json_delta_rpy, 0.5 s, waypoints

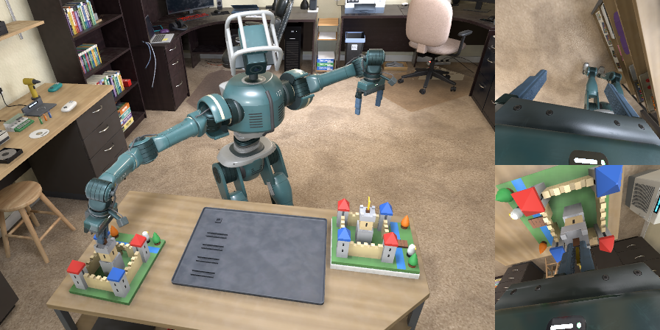R 288 -768 174, -19 -18 -97, 68 -73 1, 11. L 358 343 315, 0 0 -100, 0 -100 0, 110. Base. Camera 1262 -794 1006, -71 42 -57, 54 84 -5

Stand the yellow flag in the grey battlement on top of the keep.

{"right": {"position": {"x": 0.3, "y": -0.2, "z": -5.3}, "rotation": {"roll": 0.2, "pitch": 0.5, "yaw": -1.2}, "grip": 0.00}, "left": {"position": {"x": 0.4, "y": -0.9, "z": 0.4}, "rotation": {"roll": 0.1, "pitch": 0.0, "yaw": 0.0}}, "base": {"forward": -0.2, "left": 0.2, "turn_left": 0.0}}
